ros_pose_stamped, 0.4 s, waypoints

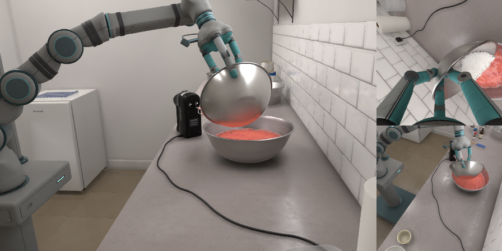R 776 137 316, 44 -40 -81, 3 90 -43, 0, tips 0 -12 178, 7 4 178, -6 6 178. Camera 787 -850 451, -15 95 -28, 99 14 -5
pose: {position: {x: 0.7757, y: 0.1370, z: 0.3157}, orientation: {x: -0.037, y: 0.950, z: -0.217, w: 0.221}}
gripper: {position: 0.0000}
thumb: {thumb_x: 0.0000, thumb_y: -0.0118, thumb_z: 0.1784}
index: {index_x: 0.0073, index_y: 0.0042, index_z: 0.1776}
middle: {middle_x: -0.0059, middle_y: 0.0055, middle_z: 0.1777}

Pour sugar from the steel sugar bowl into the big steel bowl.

pose: {position: {x: 0.7577, y: 0.0749, z: 0.3124}, orientation: {x: 0.000, y: 0.981, z: -0.080, w: 0.177}}
gripper: {position: 0.0169}
thumb: {thumb_x: 0.0000, thumb_y: 0.0107, thumb_z: 0.1641}
index: {index_x: -0.0194, index_y: -0.0108, index_z: 0.1563}
middle: {middle_x: 0.0190, middle_y: -0.0111, middle_z: 0.1563}
